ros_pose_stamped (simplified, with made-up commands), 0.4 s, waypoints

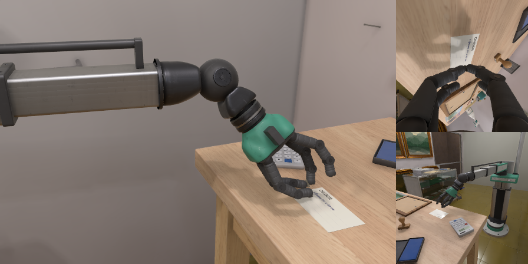R 1063 -212 55, 55 -40 -73, 82 12 56, 0, tips 18 -1 143, 18 15 148, -18 41 147, -18 -13 144. Camera 664 -710 422, 33 86 -40, 93 -36 0
pose: {position: {x: 1.0632, y: -0.2125, z: 0.0547}, orientation: {x: 0.660, y: 0.654, z: 0.059, w: 0.364}}
gripper: {position: 0.0000}
thumb: {thumb_x: 0.0184, thumb_y: -0.0006, thumb_z: 0.1429}
index: {index_x: 0.0184, index_y: 0.0152, index_z: 0.1479}
middle: {middle_x: -0.0184, middle_y: 0.0413, middle_z: 0.1471}
ring: {ring_x: -0.0184, ring_y: -0.0125, ring_z: 0.1443}

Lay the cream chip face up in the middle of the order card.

pose: {position: {x: 1.0888, y: -0.2358, z: 0.0312}, orientation: {x: 0.703, y: 0.646, z: -0.016, w: 0.297}}
thumb: {thumb_x: 0.0184, thumb_y: 0.0019, thumb_z: 0.1413}
index: {index_x: 0.0184, index_y: 0.0101, index_z: 0.1463}
middle: {middle_x: -0.0184, middle_y: 0.0410, middle_z: 0.1471}
ring: {ring_x: -0.0184, ring_y: -0.0124, ring_z: 0.1444}
